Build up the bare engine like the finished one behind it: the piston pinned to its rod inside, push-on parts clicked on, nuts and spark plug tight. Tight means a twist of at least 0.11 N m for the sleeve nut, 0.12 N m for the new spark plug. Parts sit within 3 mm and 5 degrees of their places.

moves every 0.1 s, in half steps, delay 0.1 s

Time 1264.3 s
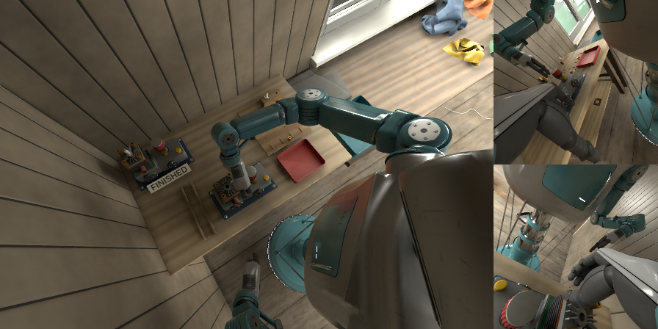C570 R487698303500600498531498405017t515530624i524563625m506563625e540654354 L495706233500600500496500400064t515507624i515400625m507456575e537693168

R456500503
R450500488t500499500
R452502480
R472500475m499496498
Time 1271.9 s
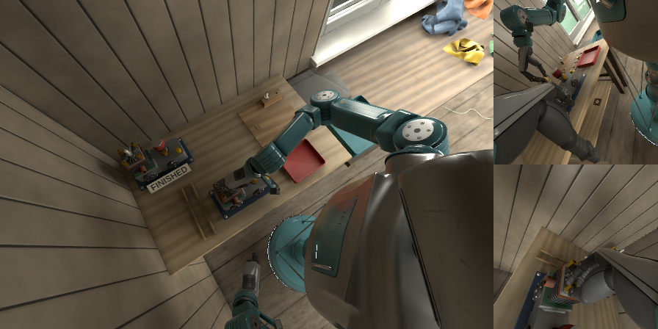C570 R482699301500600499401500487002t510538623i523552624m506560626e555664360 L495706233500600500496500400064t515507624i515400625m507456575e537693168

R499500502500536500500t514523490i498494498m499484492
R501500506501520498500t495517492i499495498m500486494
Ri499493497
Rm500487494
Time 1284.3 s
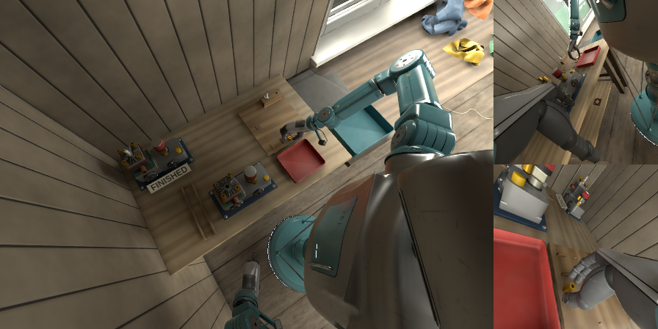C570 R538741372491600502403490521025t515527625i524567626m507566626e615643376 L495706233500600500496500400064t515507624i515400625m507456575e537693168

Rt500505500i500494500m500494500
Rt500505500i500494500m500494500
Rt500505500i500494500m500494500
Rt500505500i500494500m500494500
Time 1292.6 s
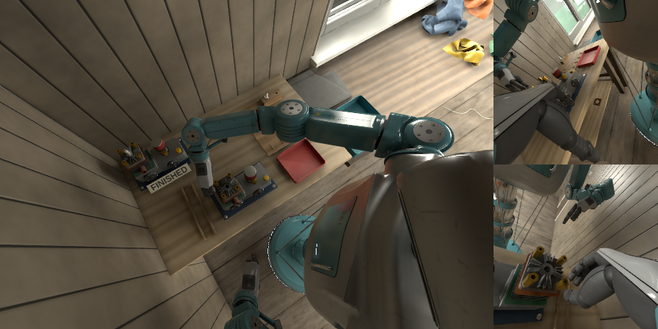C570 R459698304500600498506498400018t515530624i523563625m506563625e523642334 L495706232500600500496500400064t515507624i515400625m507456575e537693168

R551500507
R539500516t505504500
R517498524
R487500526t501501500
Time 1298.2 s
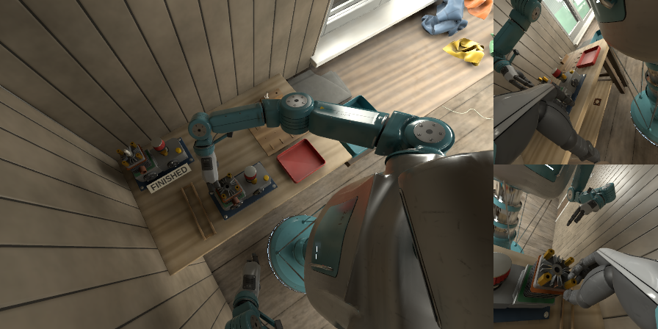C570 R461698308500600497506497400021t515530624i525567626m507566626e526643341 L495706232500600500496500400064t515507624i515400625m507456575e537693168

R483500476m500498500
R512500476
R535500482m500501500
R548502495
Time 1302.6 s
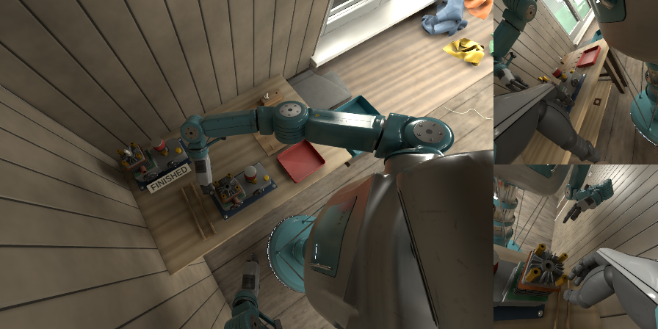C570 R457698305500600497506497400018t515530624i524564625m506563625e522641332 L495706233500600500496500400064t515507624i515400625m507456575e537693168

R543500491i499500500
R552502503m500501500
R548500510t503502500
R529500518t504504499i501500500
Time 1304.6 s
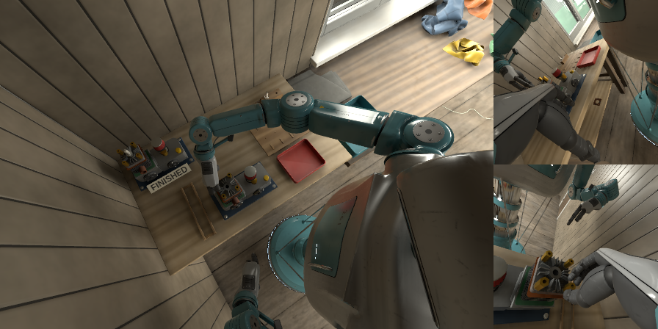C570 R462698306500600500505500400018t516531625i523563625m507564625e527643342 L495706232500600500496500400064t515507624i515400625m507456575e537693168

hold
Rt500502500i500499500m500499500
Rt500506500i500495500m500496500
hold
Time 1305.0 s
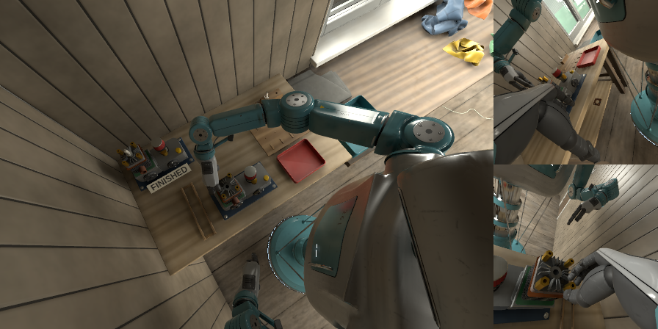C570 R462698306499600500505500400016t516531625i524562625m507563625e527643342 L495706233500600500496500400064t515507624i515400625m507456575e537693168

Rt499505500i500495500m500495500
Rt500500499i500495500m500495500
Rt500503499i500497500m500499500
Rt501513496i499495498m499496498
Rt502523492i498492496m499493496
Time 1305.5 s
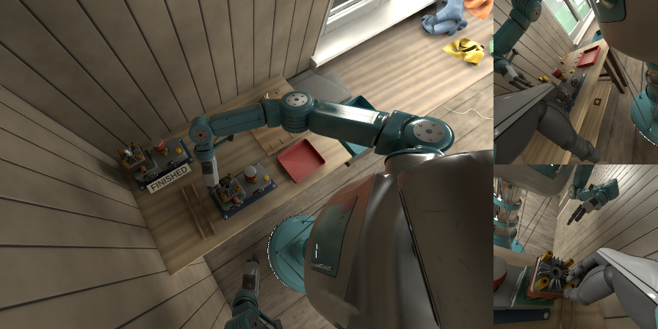C570 R463698306499600500505500400009t515533625i524557626m507559626e527643342 L495706233500600500496500400064t515507624i515400625m507456575e537693168

Rt503527489i497490495m499490495
R498500499500520500500t502522491m500491495
R498498499500548500500t501523490m500490495
R498498499500568500500i498490496
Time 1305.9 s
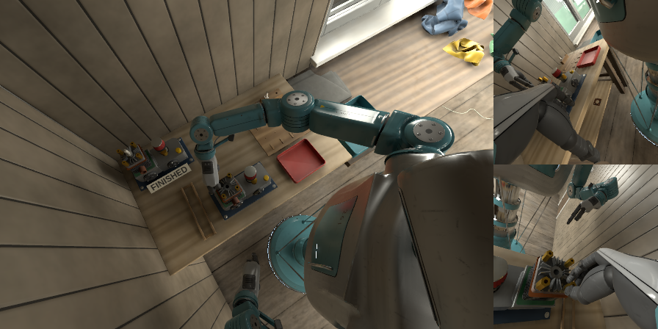C570 R463699306500600500500500400005t516537624i524556625m506558625e528643343 L495706233500600500496500400064t515507624i515400625m507456575e537693168

R498498499499574502500m499489495e547502563
R497498500499574502500
R497498500499574502500
R496498499499574502500t505523491i498492497m499487494
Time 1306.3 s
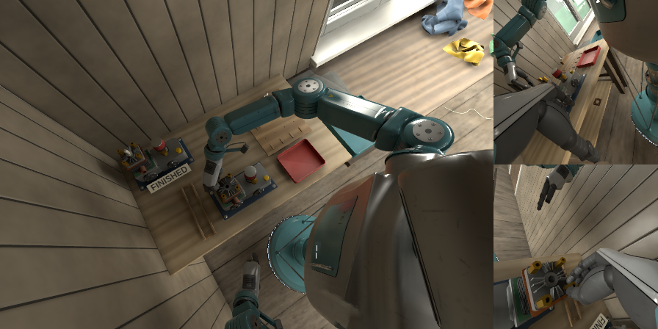C570 R463699306500600501453501412005t513537624i524555624m507560625e537644356 L495706233500600500496500400064t515507624i515400625m507456575e537693168

R496498502499574502500
R497498500500574500500
R496498502500572500500t509522491m498486493
R496498502499560502500
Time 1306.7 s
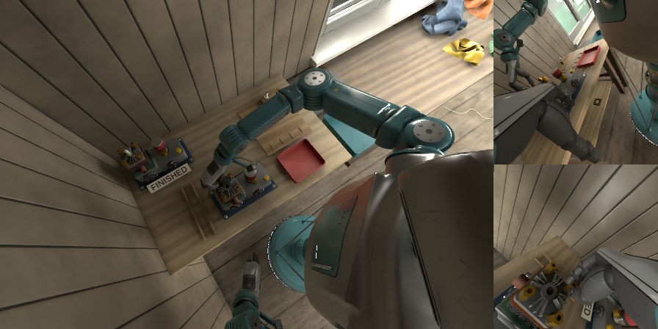C570 R463699306501600501415501447003t510538623i523553624m507561625e541643361 L495706232500600500496500400064t515507624i515400625m507456575e537693168

R495496503499542502500t512522491i499495498m499485493e495500496
R495496503500530500500
R495496503502526501500
R495496503502526501500t513522491
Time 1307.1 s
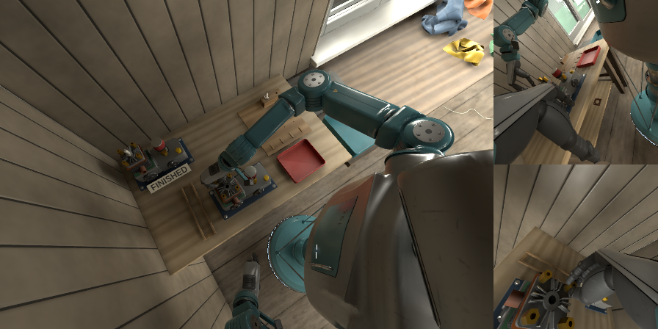C570 R463699306501600500403501478002t509539623i524552624m507560625e541643360 L495706233500600500496500400064t515507624i515400625m507456575e537693168

R495496503502526501500
R495496503500526500500t515522491m498485492
R495496503500526500500
R500500500500496500500
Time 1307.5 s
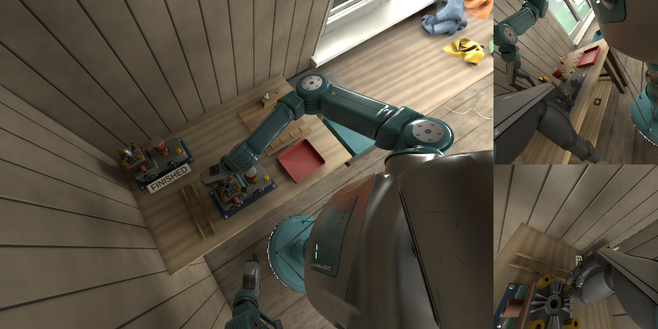C570 R463699305500600500400500495002t509539623i524552624m507560625e539645358 L495706232500600500496500400064t515507624i515400625m507456575e537693168

hold
R499500502t516522491
hold
hold
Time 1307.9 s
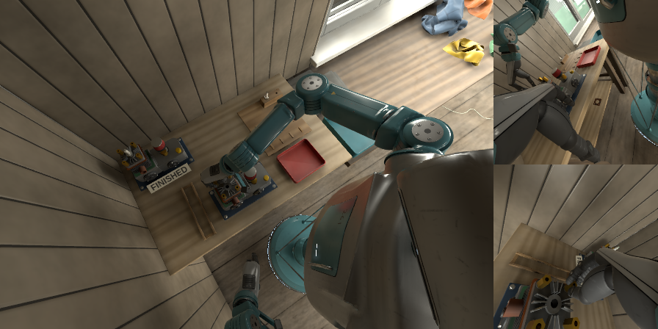C570 R463699305500600500400500493002t510539623i524552624m506560625e540645359 L495706233500600500496500400064t515507624i515400625m507456575e537693168

R497500500500502500500t513518493m500488494
Rt505507498i499498499m500495498
Rt500499500i500501500m500501500
Rt500499500
R499500502t501499500i500503500m500502500
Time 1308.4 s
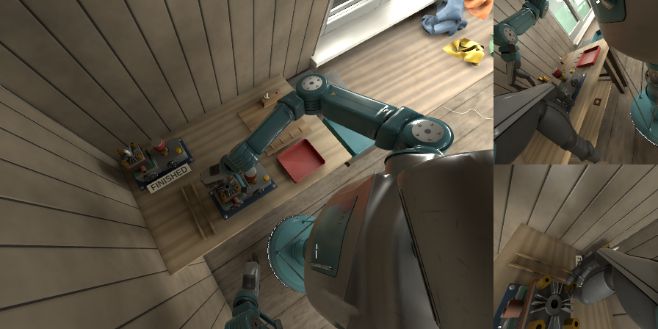C570 R463699305500600500400500493004t510538624i524552624m506561625e540645358 L495706233500600500496500400064t515507624i515400625m507456575e537693168

Rt501499500i500504500m500502500
Rt502494500i501508501m500505500
Rt504488500i501514501m500510500
Rt505489500i501516501m500508500
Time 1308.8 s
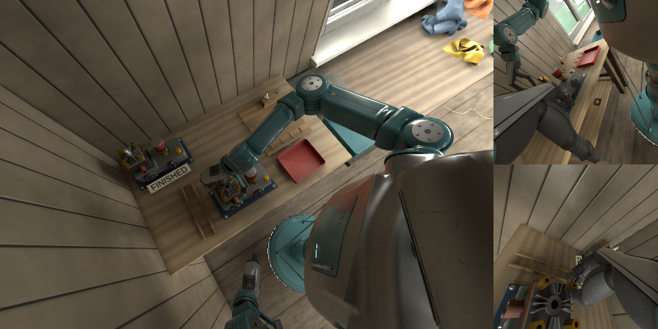C570 R463699305500600500400500494013t511533624i525558624m506565625e540645358 L495706232500600500496500400064t515507624i515400625m507456575e537693168

Rt503493501i499509501m501503500
R500500500t502496501i499502501m501498500
R500486500t502498500
R503470502t502498500
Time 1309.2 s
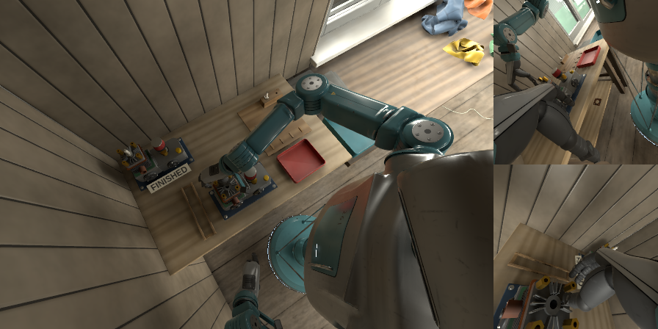C570 R463698306500600500400500494030t515525624i524570625m507569625e540645358 L495706233500600500496500400064t515507624i515400625m507456575e537693168

R509448520500502500500t501500500
R519438546t499501500
R532462579500506500500e552470554
R543500606500508500500e575486560
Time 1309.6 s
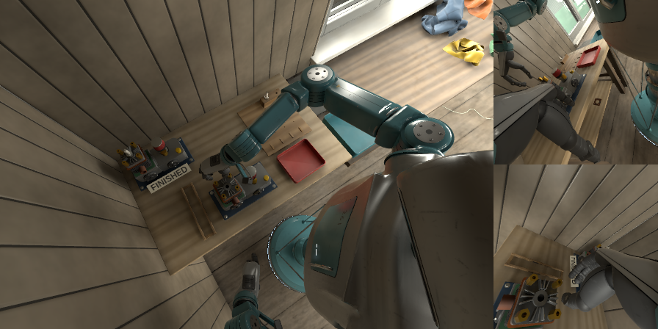C570 R465688312500600500400500495029t515524624i524569626m507568625e542641362 L495706232500600500496500400064t515507624i515400625m507456575e537693168

R550524620500508500500e589496558
R552528621500508500500
R552530621501508498500
R549528621500508500500
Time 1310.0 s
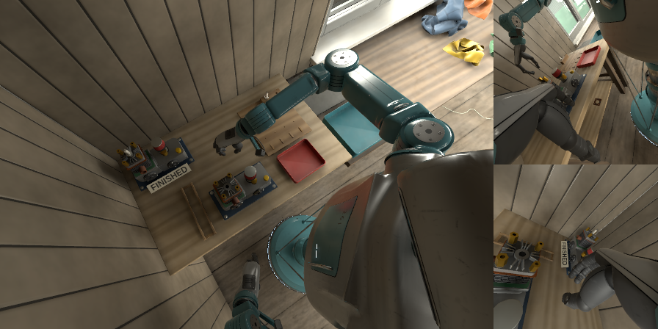C570 R476692336500600500400500501029t515525624i524569626m507568625e560639374 L495706233500600500496500400064t515507624i515400625m507456575e537693168

R549530621500508500500
R549530621500510500500
R549528621500510500500
R550528620500508500500e562482512
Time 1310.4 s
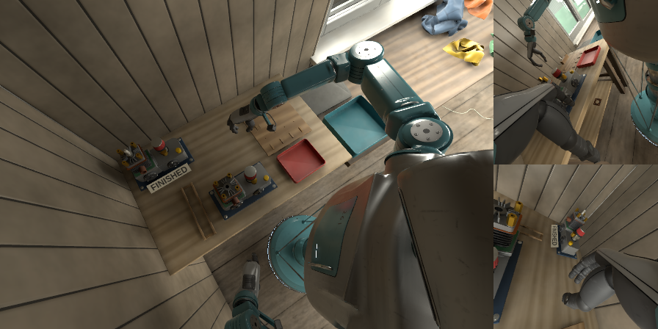C570 R486698362500600500400500508029t515525624i524569626m507568625e578638380 L495706233500600500496500400064t515507624i515400625m507456575e537693168

R551528622500508500500
R551528622501508498500
R552530621501508498500
R550530620500508500500
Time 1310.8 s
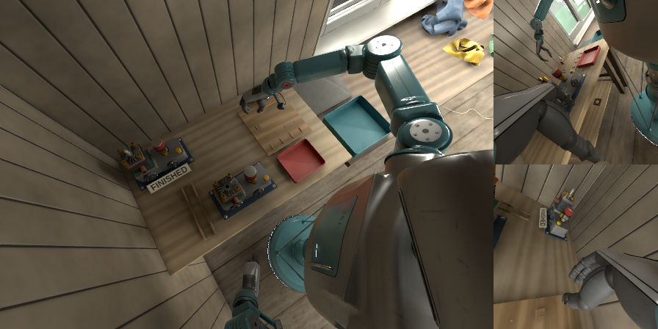C570 R497704387500600500401500513029t515525624i524569626m507568625e589635382 L495706233500600500496500400064t515507624i515400625m507456575e537693168

R549530621500510500500
R549530621500510500500
R545538607503508500500
R538546590503506500500
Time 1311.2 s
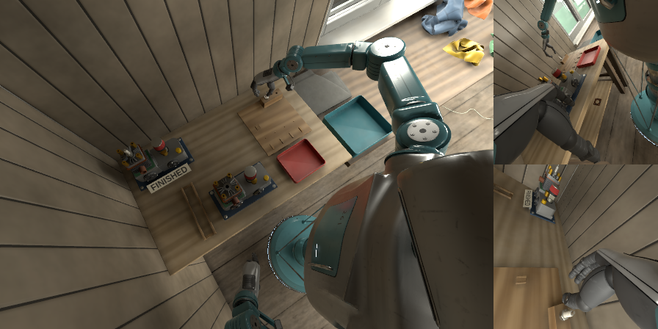C570 R508711412500600499402500520029t515525624i524569626m507568625e592636382 L495706233500600500496500400064t515507624i515400625m507456575e537693168

R523548557
R510546526
R502532507
R499518502
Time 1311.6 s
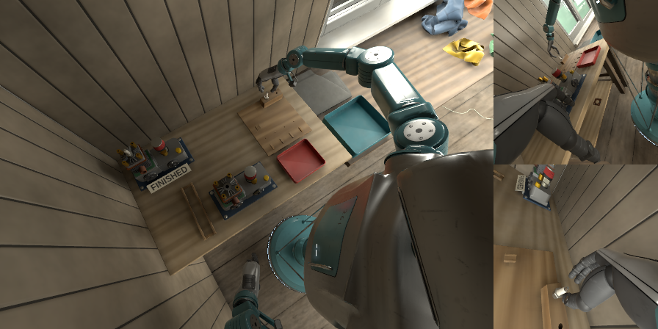C570 R512720423500600500402500522029t515525624i524569626m507568625e588643380 L495706233500600500496500400064t515507624i515400625m507456575e537693168

hold
hold
hold
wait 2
R501510498t500499500i500501500m500501500
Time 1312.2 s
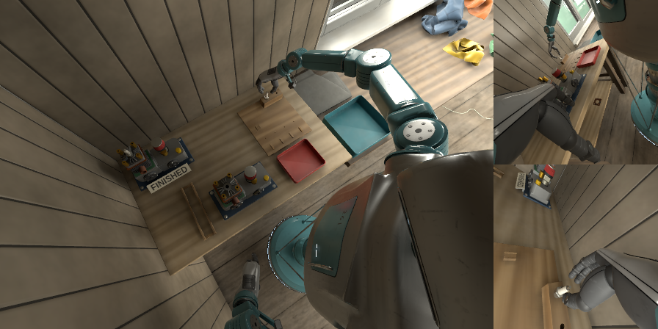C570 R512722423500600500402500522029t515525624i524569626m507568625e587644380 L495706233500600500496500400064t515507624i515400625m507456575e537693168

R501522498
R501536498
R500542500497498500500
R500536500
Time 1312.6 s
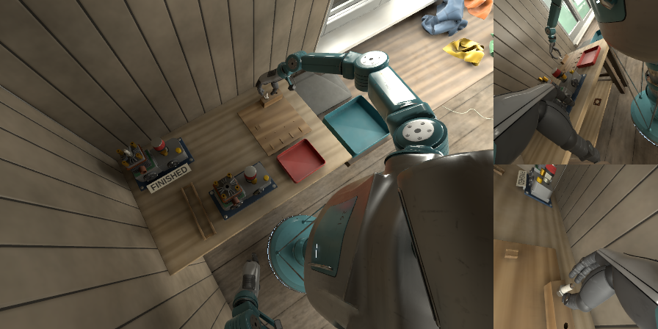C570 R512726422500600500402500522030t515524624i524569626m507569625e586646379 L495706233500600500496500400064t515507624i515400625m507456575e537693168

R500526500500500500500
R500516500e491504498
R500510500
R500504500
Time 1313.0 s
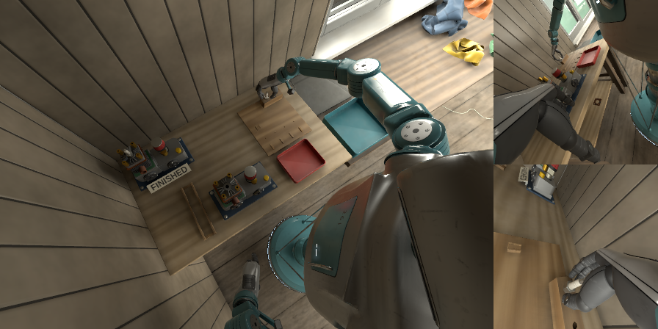C570 R512732422500600500402500521031t515524624i524570626m507569625e583650377 L495706233500600500496500400064t515507624i515400625m507456575e537693168

hold
hold
Rt500502500i500496500m500498500
Rt500504500i500494500m500495500
Ri500494500
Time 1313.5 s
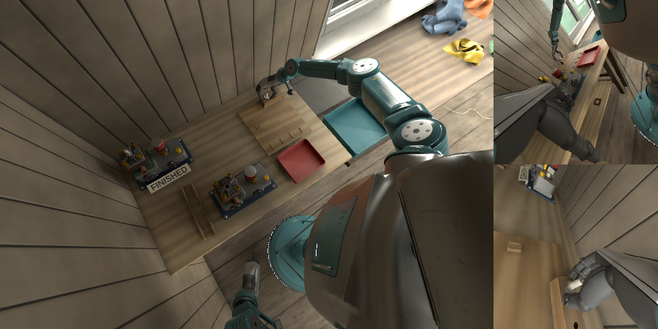C570 R512732422500600500402500521030t515524624i524569626m507569625e582650377 L495706233500600500496500400064t515507624i515400625m507456575e537693168

Rt500504500i499494500m500495500
Rt500503500i499494500m500495500
Rt500503500i500494499m500495500
Rt500504500i500493499m500495500
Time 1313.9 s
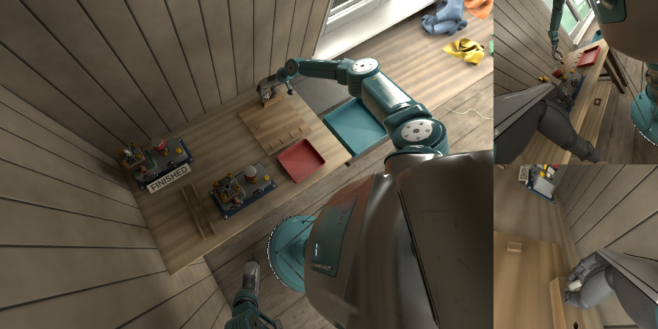C570 R512732422500600500402500521020t515528624i524562626m507564625e582650377 L495706233500600500496500400064t515507624i515400625m507456575e537693168

Ri500497499m500499499
Rt501512496i499495498m499496497
Rt502519494i498492497m499493496
R500498500t502520493i498491496m499491496
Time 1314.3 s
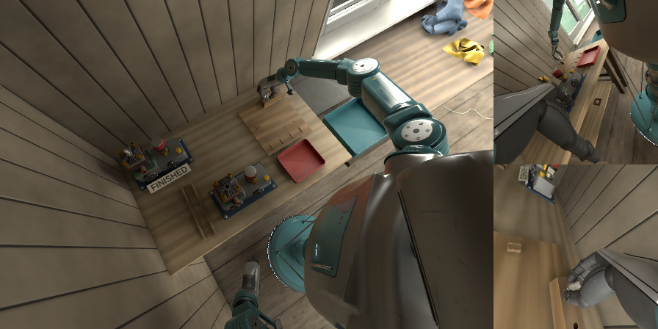C570 R512732422500600500402500521015t515530624i524558625m507561625e582650377 L495706233500600500496500400064t515507624i515400625m507456575e537693168

R500482500i498490496m500490496
R498462496500498500500
R494436482500492500500i498490497
R487420459500482500500
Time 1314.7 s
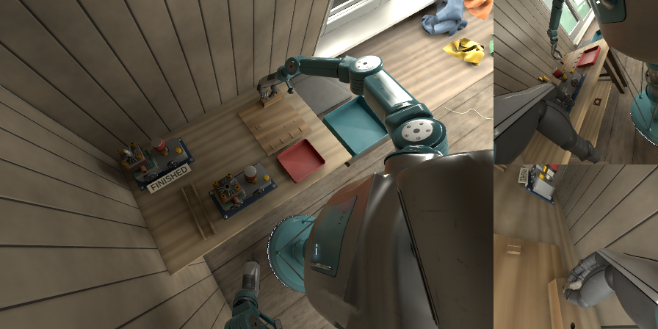C570 R512729422500600500402500521013t515532624i524558625m507561625e584648379 L495706233500600500496500400064t515507624i515400625m507456575e537693168

R475422426500466500500
R466440396500454500500
R460452381498448499500e502480504
R458458377498444499500e489488501
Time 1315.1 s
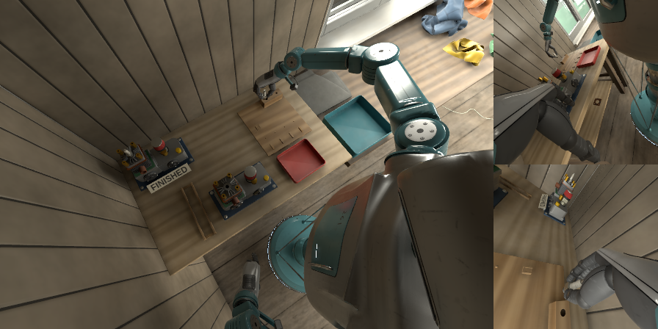C570 R507714408500600501400500499012t515532624i524558625m507561625e591640381 L495706233500600500496500400064t515507624i515400625m507456575e537693168

R458460374497442500500e477494500
R456460373497444500500e467494499
R458458374498444499500
R458458374500444500500
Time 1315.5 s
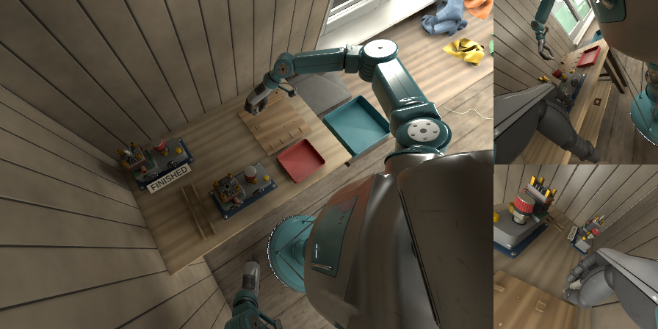C570 R498705382500600500408500460012t515532624i524558625m507561625e587637382 L495706233500600500496500400064t515507624i515400625m507456575e537693168

R458458374499444502500
R458460374497444500500
R458460374498444499500
R456458375500444500500e408496470
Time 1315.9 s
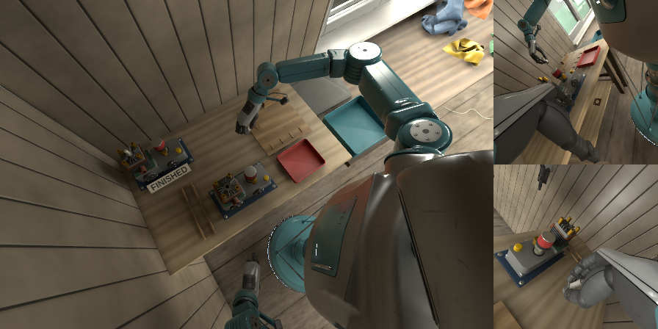C570 R490696356500600500432500427012t515532624i524558625m507561625e574638380 L495706233500600500496500400064t515507624i515400625m507456575e537693168

R456458375500446500500e405492462
R459460375500446500500e398492452
R459460375498444499500e393490438
R458464377498446499500
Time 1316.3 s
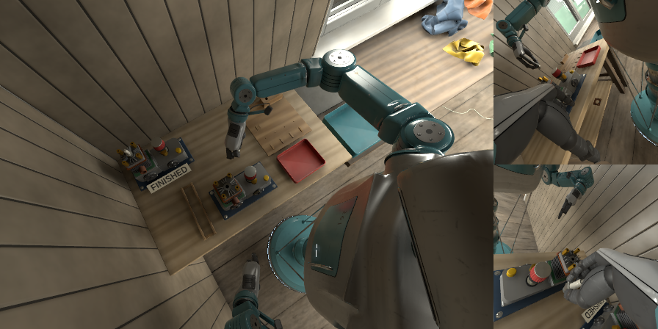C570 R482689333500600500461500408012t515532624i524558625m507561625e554637372 L495706233500600500496500400064t515507624i515400625m507456575e537693168

R462490390500452500500
R472518411500462500500
R484538446499476502500
R493542479
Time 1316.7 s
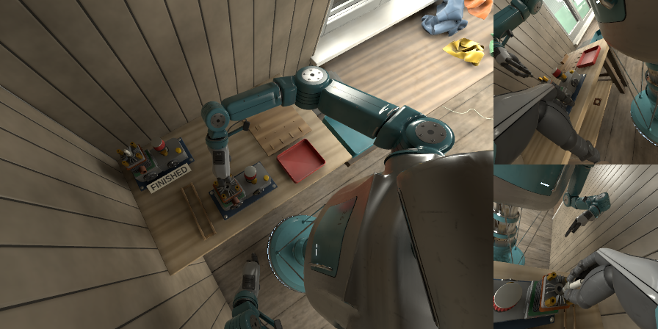C570 R473685307501600500501500400012t515532624i524558625m507561625e535637356 L495706232500600500496500400064t515507624i515400625m507456575e537693168

R498532499
R500520503
hold
R500502500
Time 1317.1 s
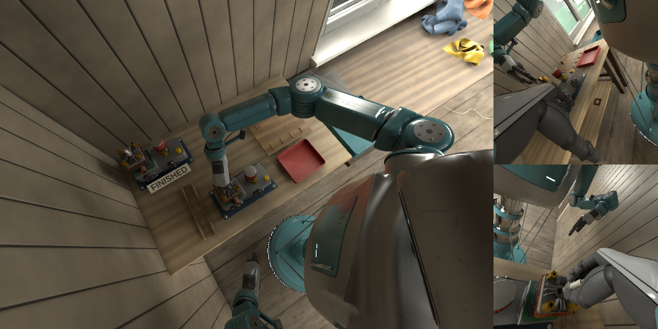C570 R472692304500600500505500400012t515532624i524558625m507561625e533641353 L495706233500600500496500400064t515507624i515400625m507456575e537693168

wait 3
R500500500
R500502500
R501506498
R503508500
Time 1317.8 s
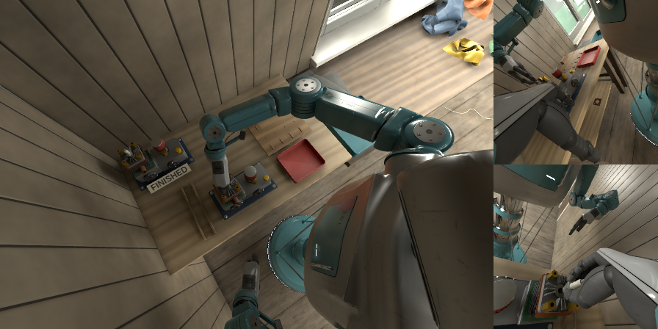C570 R472693304500600500505500400012t515532624i524558625m507561625e533641353 L495706233500600500496500400064t515507624i515400625m507456575e537693168

R503508500
R503508500t503519493
R501510498
R500510500
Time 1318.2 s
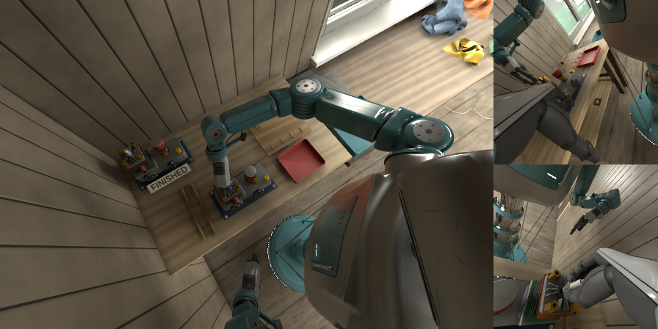C570 R472694304500600500505500400012t515532624i524558625m507561625e534642353 L495706233500600500496500400064t515507624i515400625m507456575e537693168

R500510500
R500510500
R500510500
R500510500e500498500
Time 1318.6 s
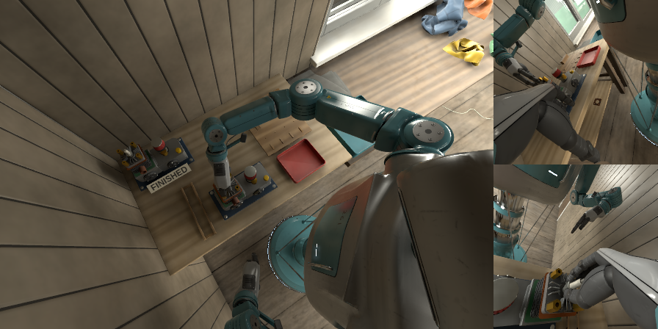C570 R472697304500600500505500400012t516532624i525558625m507561625e534643353 L495706233500600500496500400064t515507624i515400625m507456575e537693168

R500508500
R499504502
R500504500
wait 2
R500500500
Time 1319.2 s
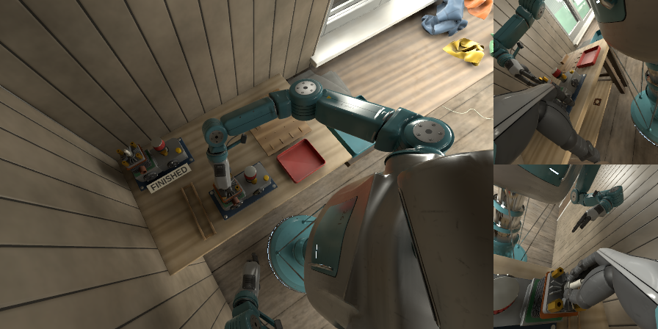C570 R473698304500600500505500400012t516532624i525558625m507561625e534643352 L495706233500600500496500400064t515507624i515400625m507456575e537693168

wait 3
Rt501511497i498494498m499494498
Rt500502500i500499500m500499500
Rt500499500i500501500m500501500
Rt500499500i500502500m500502500
Rt500499500i500502500m500502500
Rt500499500i500502500m500502500
hold
hold
R500496500
R500484500t500501500
R498478509i500502500
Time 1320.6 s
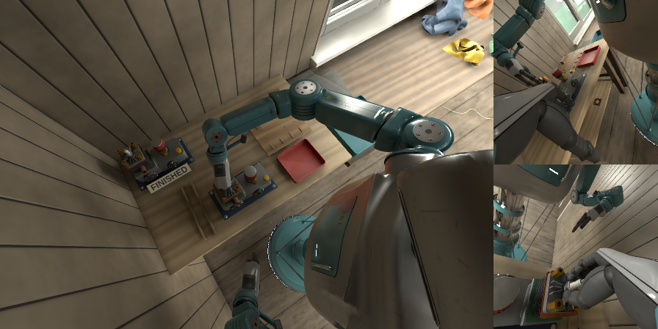C570 R473698304500600500505500400019t515529624i525561626m507564625e534643352 L495706233500600500496500400064t515507624i515400625m507456575e537693168

R497486529498500499500i499503500
R491496534497500498500t500499500
R471500510t500499500
R463502486500500500500i499498499
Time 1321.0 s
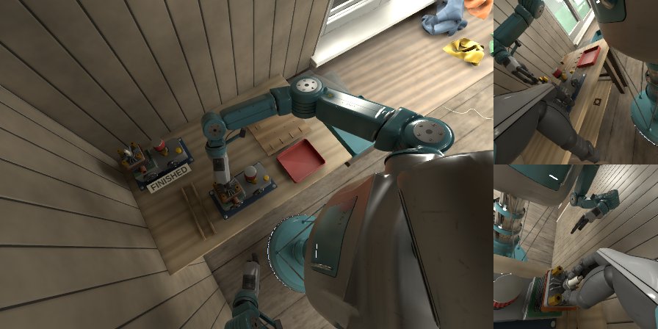C570 R472695307501600498505498400023t516529624i525567626m507568626e534642353 L495706232500600500496500400064t515507624i515400625m507456575e537693168

R470502463i498494498
R497502456i498494498
R528500461i500499500
R547500479e527502537
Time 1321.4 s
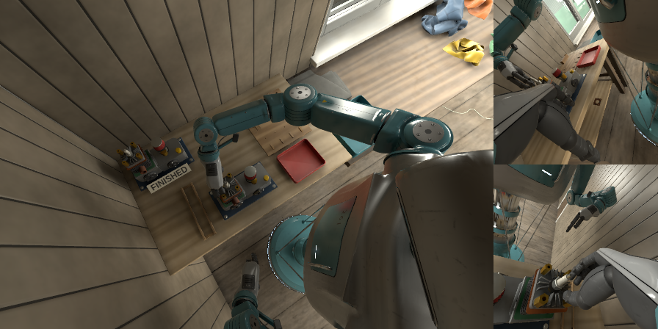C570 R467695301501600498505498400020t516529624i524564625m507565625e529642347 L495706233500600500496500400064t515507624i515400625m507456575e537693168

R552500503
R548502523
R534502540t514504501
R506498543t510505500
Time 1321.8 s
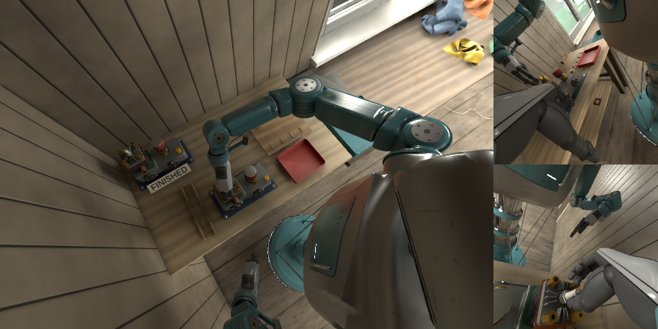C570 R474695300500600499505499400025t503524623i524565625m507565625e535643355 L495706233500600500496500400064t515507624i515400625m507456575e537693168

R470500537t502502500
R451502520t499500500
R443502501
R447502483m498491498
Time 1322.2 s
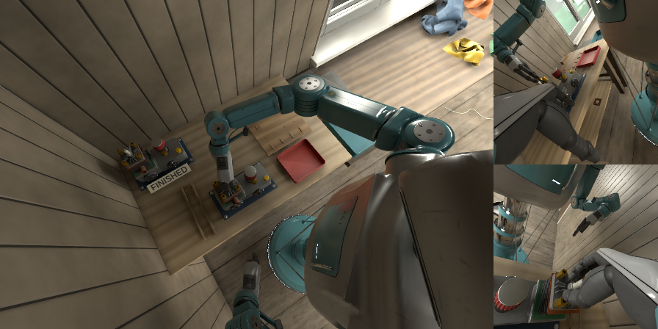C570 R474694307501600497506497400024t517529624i524565625m509572627e535642354 L496706232500600500496500400064t515507624i515400625m507456575e537693168

R465502464m498493498
R494502457t499500500i498495499m499499500
R528500461e512500517
R547498479i499500500
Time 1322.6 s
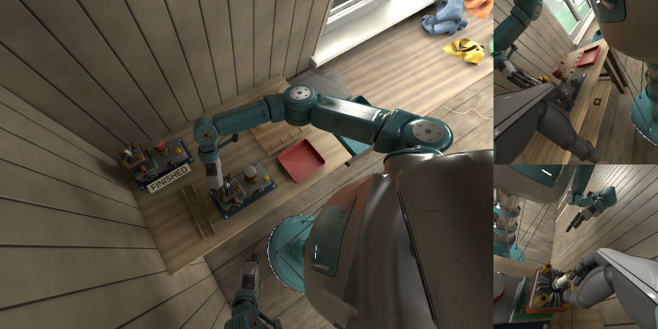C570 R467695303501600498505498400020t516529624i524565626m506563625e529642347 L495706233500600500496500400064t515507624i515400625m507456575e537693168

R553500504
R548502523t507502500
R534500540t514503501i501500500
R505498545t510505500
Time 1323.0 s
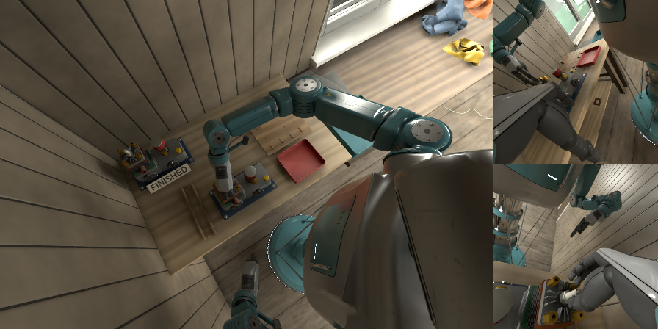C570 R476695301500600499505499400024t508525624i523565625m506564625e536643355 L495706233500600500496500400064t515507624i515400625m507456575e537693168

R470500537t502501500
R451502520t499500500
R442502499
R445504482m498491498
